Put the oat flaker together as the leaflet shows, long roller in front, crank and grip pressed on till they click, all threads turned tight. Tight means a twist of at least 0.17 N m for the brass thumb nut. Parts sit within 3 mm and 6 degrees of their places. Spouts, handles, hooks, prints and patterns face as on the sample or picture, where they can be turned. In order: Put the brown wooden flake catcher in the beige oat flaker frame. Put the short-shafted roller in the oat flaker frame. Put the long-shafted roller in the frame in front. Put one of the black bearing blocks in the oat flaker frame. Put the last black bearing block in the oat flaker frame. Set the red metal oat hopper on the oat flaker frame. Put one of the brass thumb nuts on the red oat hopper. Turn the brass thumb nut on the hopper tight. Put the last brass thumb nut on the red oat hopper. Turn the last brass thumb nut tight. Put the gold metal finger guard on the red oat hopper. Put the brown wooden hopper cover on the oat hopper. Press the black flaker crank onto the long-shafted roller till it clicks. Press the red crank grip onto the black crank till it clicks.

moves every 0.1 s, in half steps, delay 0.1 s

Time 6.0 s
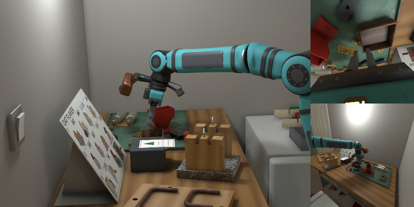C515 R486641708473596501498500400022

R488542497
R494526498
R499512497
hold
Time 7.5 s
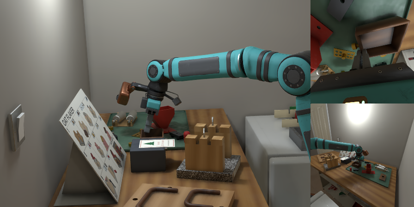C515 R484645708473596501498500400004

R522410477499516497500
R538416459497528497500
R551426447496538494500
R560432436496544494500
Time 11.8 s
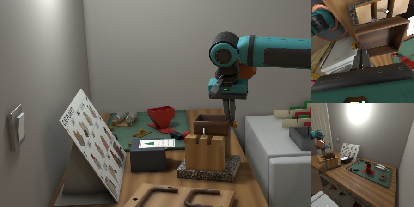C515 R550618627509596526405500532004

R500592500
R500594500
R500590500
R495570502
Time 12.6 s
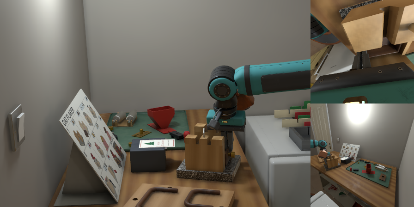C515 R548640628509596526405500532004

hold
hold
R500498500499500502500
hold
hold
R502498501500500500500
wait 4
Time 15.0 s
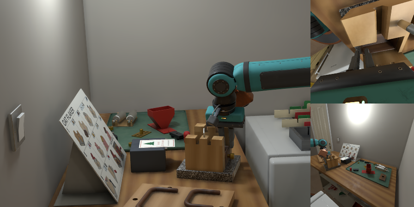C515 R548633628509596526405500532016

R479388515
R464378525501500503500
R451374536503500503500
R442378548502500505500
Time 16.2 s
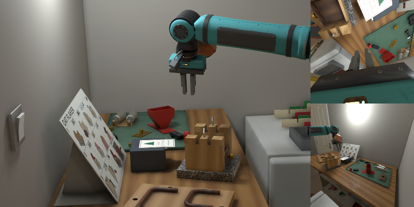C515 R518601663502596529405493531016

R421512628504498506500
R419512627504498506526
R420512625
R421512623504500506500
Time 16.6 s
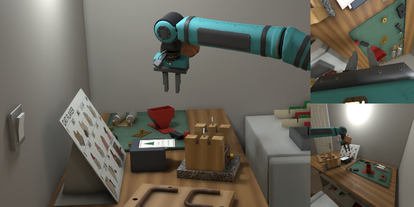C515 R505603683500595530405490530042

R421512623504500506500
R421512623504500506500
R421516623504498506500
R423522622504498506500
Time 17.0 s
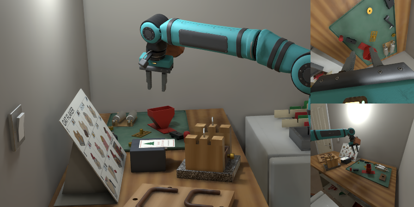C515 R492606703497595531405487530042

R426532621504498506500
R428540620504500506500
R431550619504500506500
R436558617504500506500
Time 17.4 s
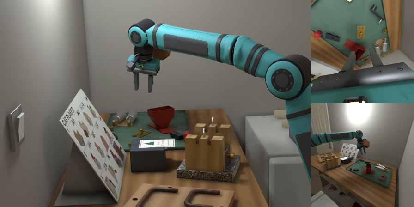C515 R480612723494594533406484529042

R438564613504498506500
R440568612504498506500
R440572612504498506500
R440572612504500506500
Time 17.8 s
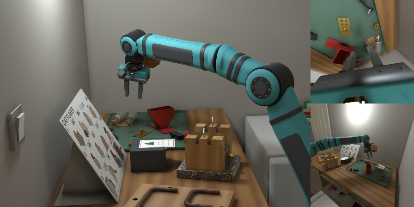C515 R470623742491594534406481528042

R442572613504500506500
R440572612504500506500
R441572610504498506500
R445568605502498505500
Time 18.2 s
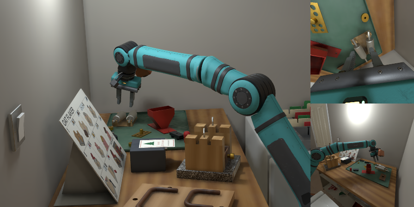C515 R461635760489593535406478527042

R461548577502498505500
hold
R493504512
hold
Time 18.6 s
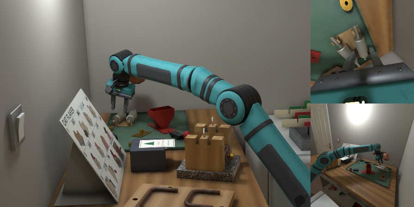C515 R456641770486592536407476526042

hold
hold
R502514501500502500500
R502528501
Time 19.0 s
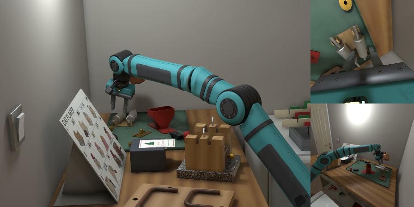C515 R456642770486592536407476527042

R500544506
R497548512
R497538512
R499526508
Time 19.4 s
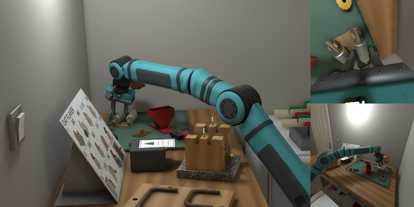C515 R455650772487592536407476527042

hold
hold
hold
R501496498500500500469
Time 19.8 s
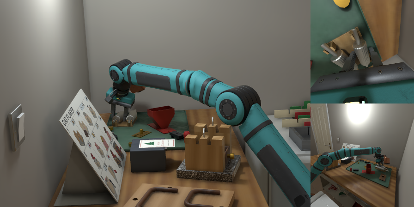C515 R455651772487592536407476527042

hold
hold
hold
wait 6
R501468498
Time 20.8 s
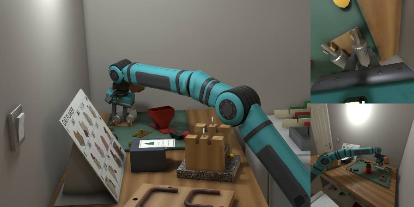C515 R455651772487592536407476527033

R504442495
R516420483
R530418462
R546424434
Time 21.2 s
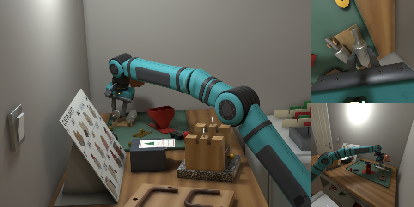C515 R456642770487592536407476527033

R557434411
R565442392502502501500
R568448383
R570450379
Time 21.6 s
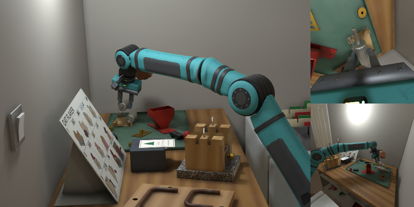C515 R465633755487592537407475528033

R570450379
R572452380500502500500
R571452377
R571454377
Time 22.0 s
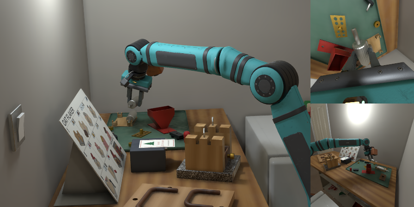C515 R476626736487592537407475528033

R572456378503502499500
R573462376
R571466376
R574472374
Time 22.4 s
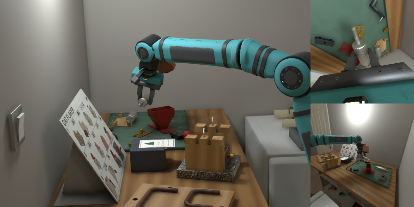C515 R487621717487592538408475529033

R572478374500502500500
R574482374
R572484374
R574486374
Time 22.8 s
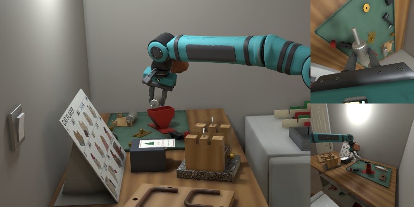C515 R498618697488591539408475530033

R573486372500502500500
R573486372
R573486372502502501500
R571490371
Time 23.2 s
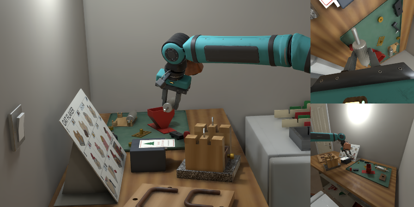C515 R509617677488591539408475531033

R567492370
R562496367
R557498368500502500500
R553502366
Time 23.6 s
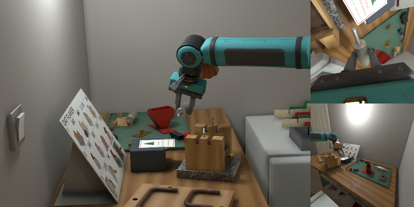C515 R519616656488591540408474531033

R550504363
R549506362
R546506370500500500500
R533514406
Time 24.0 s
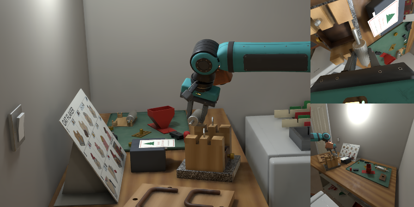C515 R527618634488591541409474532033

R520522445
R508518480
hold
R501500498
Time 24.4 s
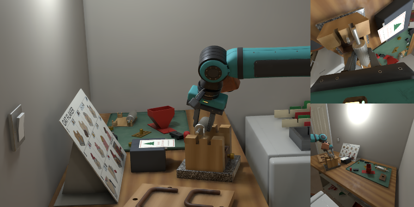C515 R529621628488591540409474532033

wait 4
R502498501
hold
hold
hold
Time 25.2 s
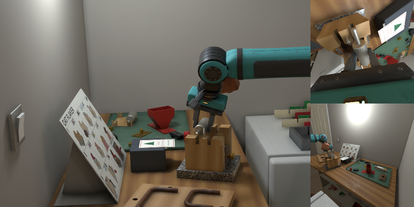C515 R529622628488591540409474532033

hold
R504498500500502500500
R506502500
R504506500
R504510500
R503510499
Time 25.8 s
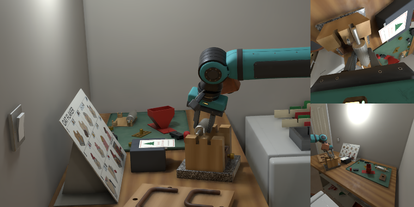C515 R529623628489591540409474532033

R503512499
R503512499
R502512501
R502510501
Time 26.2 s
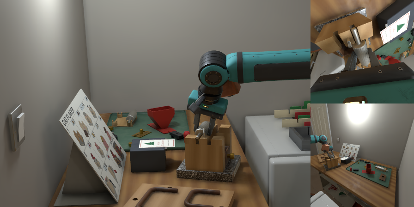C515 R529625628489591540409474532033

R503510499
R503512499
R503512499
R503510499
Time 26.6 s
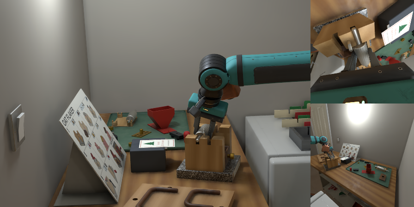C515 R529627628489591540409474532033

R503504499500502500500
hold
hold
hold
R503496499500500500500
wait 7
R503498499500500500510
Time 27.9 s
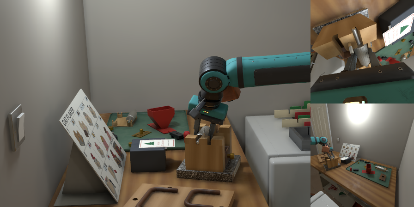C515 R529628628488591540409474532033

R503498499500500500509
hold
hold
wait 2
R510468497500502500500
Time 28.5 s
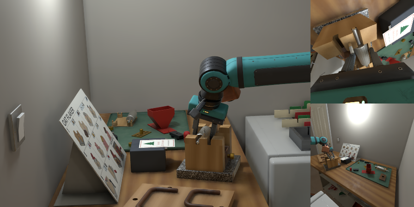C515 R529628628489591540409474532042

R516440498
R516420509
R507422526497498501500
R486440561496496500500
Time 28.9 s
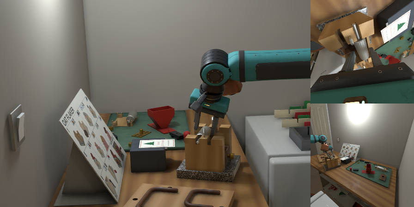C515 R531620628489591540409474533042

R467458594493494501500
R453472617493494501500
R449478628493494501500
R447482632493494501500
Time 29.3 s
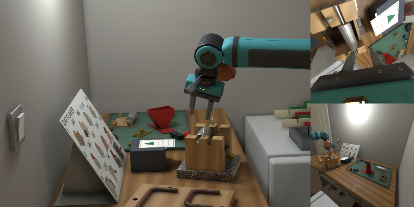C515 R526613643487592536408475531042

R447484634493494501500
R447486634493494501500
R447488632493494501500
R445490631493494501500
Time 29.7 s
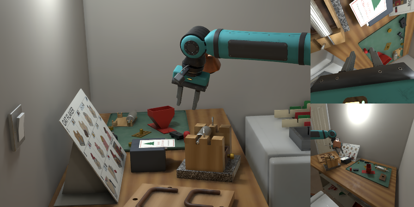C515 R517611664486594531407476529042

R445494631493492501500
R444498630492492503500
R444500630494492504509
R444500630494494504500
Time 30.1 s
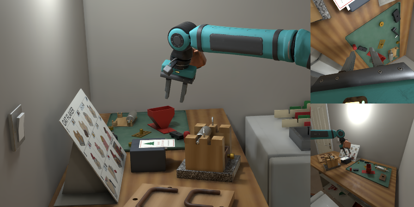C515 R508610685484595526406477526042

R444500630495494502500
R444500629493494501500
R444502629493494501500
R445508627492494503500
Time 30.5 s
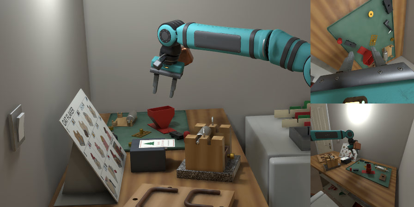C515 R499611706482596521406477523051

R445514627492492503500
R446526625492492503500
R447538623492492503500
R450552620492494503500
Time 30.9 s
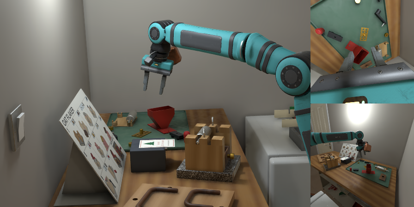C515 R490614727480597516405477520051

R450560614492494503500
R453568613494494504500
R452572610494492504500
R454574609492492503500
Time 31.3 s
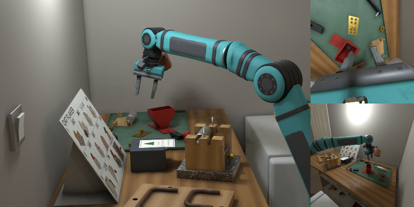C515 R482624745478597510405476518051

R454574609492492503500
R454574609492492503500
R457568603494494504500
R470550574495496502500
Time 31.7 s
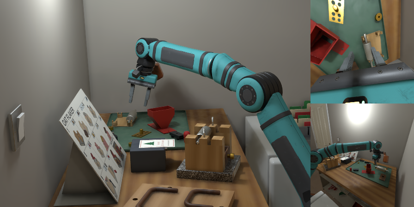C515 R474636763476597505404475515051

R484526541
hold
hold
hold
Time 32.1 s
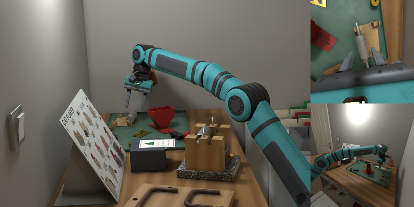C515 R471641771475597503404475514051

R501498498
R499504497
R493518497501498503500
R491534496
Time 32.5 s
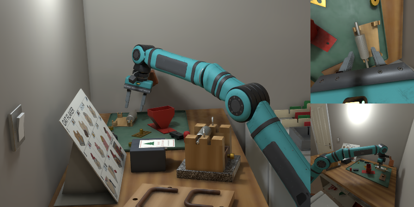C515 R471642771475597503404475514051

R488546497
R488544497
R492532499
R494518498
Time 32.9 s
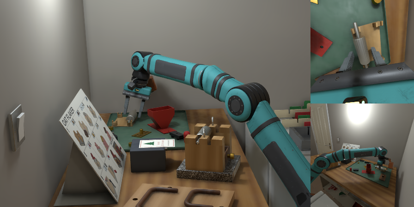C515 R468650771474597503404474513051

hold
hold
hold
R503496499500500500460
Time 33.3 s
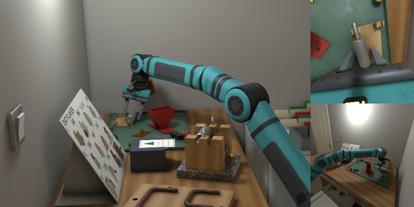C515 R468651771474597503404474513051

R503496499500500500460
R503496499500500500465
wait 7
R503496497
hold
hold
hold
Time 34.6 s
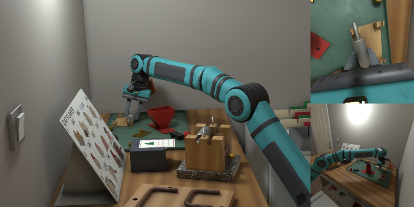C515 R468651771474597503404474513033

R501466496
R502438494
R510412485501500503500
R521402470
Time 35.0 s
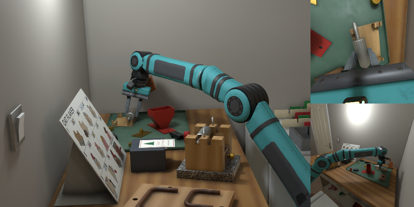C515 R468644770474597503404474513033

R538404442501502507500
R553406416503504510500
R562412398504504510500
R568412389504504510500
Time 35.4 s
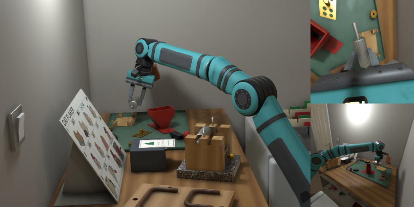C515 R475630759470595504406470514033

R568416389504504510500
R571418388504506512500
R571418388504506512500
R571416388504504512500
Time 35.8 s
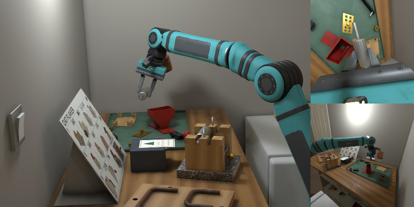C515 R485618742464593508408464516033

R571416388504504512500
R571416388503504510500
R571416388502504512500
R571418388502504512500
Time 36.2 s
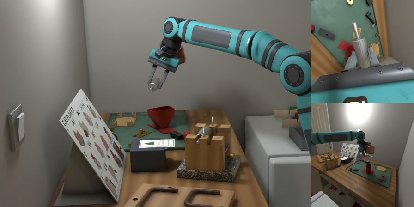C515 R496605724459591510411458517033

R572424384504504512500
R573432381504506512500
R573444376504506512500
R575458373504504512500
